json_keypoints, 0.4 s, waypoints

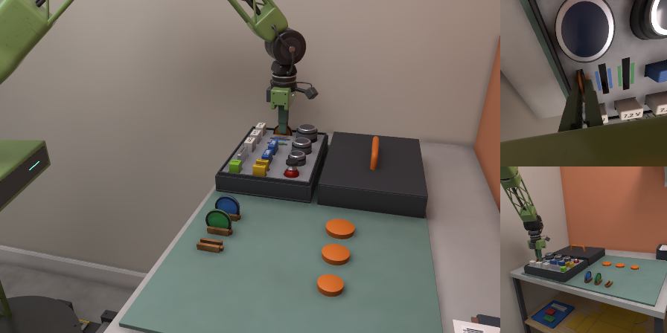R 851 255 875, 0 0 -100, -21 -98 0, 7. Base. Camera 834 -883 1332, -6 90 -44, 100 6 -1
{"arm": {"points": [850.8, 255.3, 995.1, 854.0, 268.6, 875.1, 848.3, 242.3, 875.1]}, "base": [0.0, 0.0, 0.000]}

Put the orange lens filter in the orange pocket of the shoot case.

{"arm": {"points": [850.9, 255.4, 992.8, 855.2, 273.6, 872.8, 847.3, 237.5, 872.8]}, "base": [0.0, -0.2, 0.000]}
